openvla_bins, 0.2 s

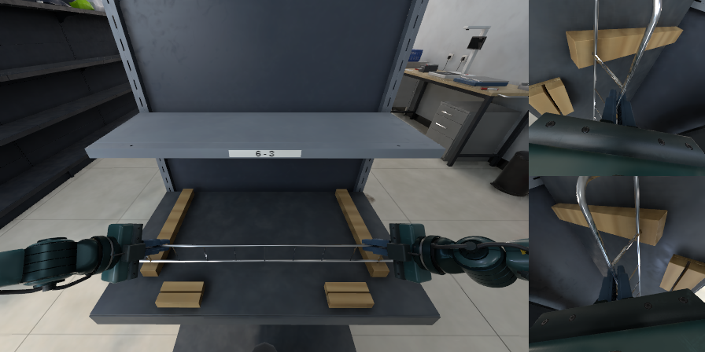R 261 173 516, -44 17 88, 0 98 -19, 4. L -255 174 518, 44 17 88, 0 -98 19, 4. Base. Head 0 34. Camera 526, 0 -83 -56

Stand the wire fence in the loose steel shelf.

128 118 120 128 128 128 0 128 118 120 128 128 128 0 128 128 128 128 128
